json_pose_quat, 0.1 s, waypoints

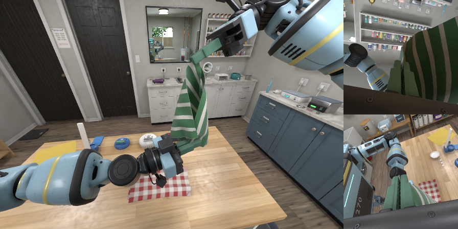R 466 -129 1388, -13 85 -52, 98 4 -17, 3. L 418 -137 1160, 23 -97 10, 97 24 2, 3. Base. Head -10 30. Camera 158 -16 1417, 85 -15 -50, -17 -98 0
{"right": {"position": [0.466, -0.129, 1.388], "rotation": [0.404, -0.633, -0.598, -0.281], "gripper": 0.003}, "left": {"position": [0.418, -0.137, 1.160], "rotation": [0.588, 0.419, 0.522, -0.453], "gripper": 0.003}, "base": [0.000, 0.000, 0.000], "head": [-0.174, 0.524]}

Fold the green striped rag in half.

{"right": {"position": [0.461, -0.128, 1.388], "rotation": [0.397, -0.720, -0.527, -0.216], "gripper": 0.004}, "left": {"position": [0.415, -0.121, 1.162], "rotation": [0.572, 0.436, 0.535, -0.444], "gripper": 0.004}, "head": [-0.174, 0.529]}
